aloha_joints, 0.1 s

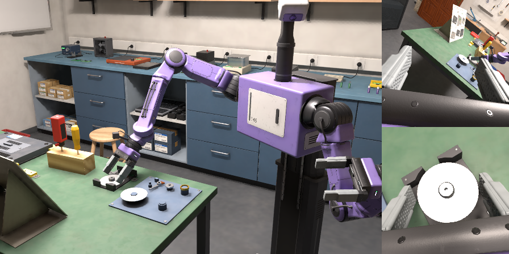R joints 125 34 17 100 24 22 107, 639 -290 28, 70 6 -71, 8 -100 0, 94. L joints 4 19 -113 120 57 126 -65, 368 456 257, 78 -62 -7, -56 -75 36, 94. Torso joints 746. Base. Camera 1106 973 698, -52 -79 -34, -84 55 0
[0.070, 0.327, -1.978, 2.091, 1.002, 2.204, -1.128, 1.00, 2.179, 0.601, 0.304, 1.754, 0.420, 0.381, 1.860, 1.00, 0.746, 0.000, 0.000, 0.000]

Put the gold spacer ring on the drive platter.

[0.070, 0.328, -1.977, 2.090, 1.003, 2.204, -1.129, 1.00, 2.291, 0.557, 0.263, 1.834, 0.501, 0.387, 1.846, 1.00, 0.746, 0.000, 0.000, 0.000]
